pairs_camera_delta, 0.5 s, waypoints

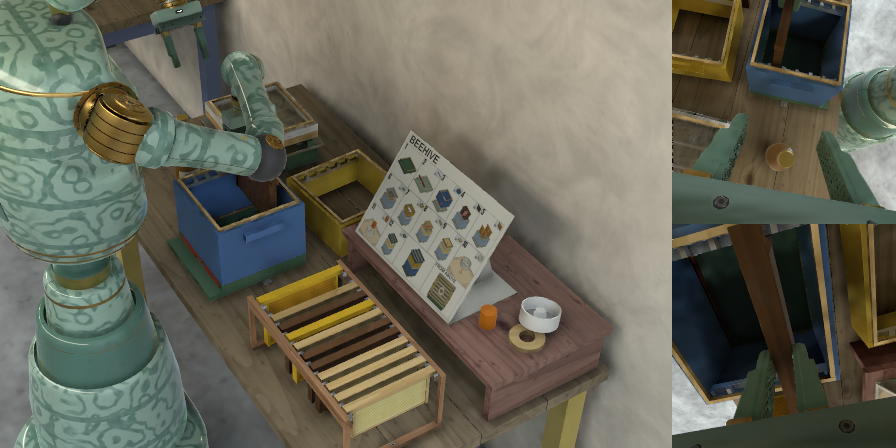R -183 -150 2389, 7 84 53, 86 -32 40, 17. L -335 -382 2472, 30 95 14, -86 33 -40, 62. Base. Camera 1664, 0 -77 -64

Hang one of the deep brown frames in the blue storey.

R: position x=+1 y=+46 z=+37 rotation rx=+0.7 ry=-0.3 rz=+0.2 grip=-16 | L: position x=+0 y=+0 z=+0 | base forward=+0 left=+0 turn_left=+0.0
